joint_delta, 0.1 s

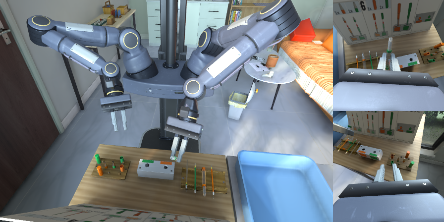R joints 54 60 56 137 23 -48 91, 460 -142 899, 73 29 -62, 37 -93 0, 22. L joints 16 53 36 109 57 -36 88, 572 73 898, 63 -20 -75, -30 -95 0, 12. Torso joints 540. Base. Camera 968 84 1401, -78 -8 -62, -11 99 0

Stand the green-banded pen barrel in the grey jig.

R500499500500500500500500 L546573555549229420649497 B500500500
